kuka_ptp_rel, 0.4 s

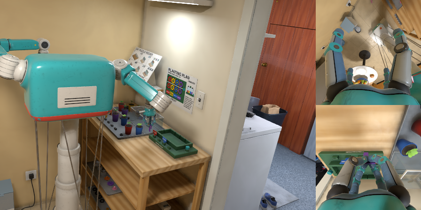R joints -66 30 35 137 48 -82 30, 5 -521 141, 0 -10 -99, 71 -70 7, 2, tips 0 -7 123, 8 0 123, 0 8 123, -9 0 123. L joints 92 34 -71 97 -83 92 -8, 414 51 366, 0 0 -100, 0 -100 0, 126, tips 0 73 123, 73 0 123, 0 -73 123, -73 0 123. Torso joints 666. Base. Camera -1435 419 872, 78 -54 -32, -53 -84 12

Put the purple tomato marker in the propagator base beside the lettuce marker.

R: PTP_REL {A1 0.36, A2 -16.79, A3 11.36, A4 -9.85, A5 0.26, A6 1.60, A7 -27.13}
R: GRIP(0.0)
R: SET_index({index_x -0.6, index_y -1.0, index_z -0.5})
R: SET_ring({ring_x 0.1, ring_y -1.0, ring_z 1.2})
L: PTP_REL {A1 0.02, A2 0.00, A3 0.01, A4 0.05, A5 0.01, A6 0.01, A7 0.06}
